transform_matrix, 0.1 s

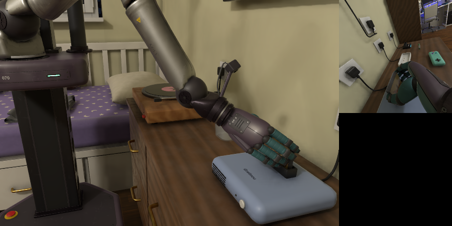R 488 594 121, 0 82 -57, 100 0 0, 59, tips 15 11 125, 21 85 125, 4 85 125, -12 81 122, -27 83 109. Camera 936 201 387, -91 26 -33, 28 96 0
matrix: 0.000 1.000 -0.003 0.488 0.567 0.003 0.824 0.594 0.824 -0.001 -0.567 0.121; gripper: 0.059; thumb: 0.015 0.011 0.125; index: 0.021 0.085 0.125; middle: 0.004 0.085 0.125; ring: -0.012 0.081 0.122; little: -0.027 0.083 0.109

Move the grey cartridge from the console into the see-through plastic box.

matrix: 0.000 1.000 -0.003 0.488 0.567 0.002 0.824 0.594 0.824 -0.001 -0.567 0.126; gripper: 0.044; thumb: 0.017 0.042 0.118; index: 0.020 0.065 0.122; middle: 0.004 0.071 0.123; ring: -0.012 0.078 0.122; little: -0.027 0.080 0.109
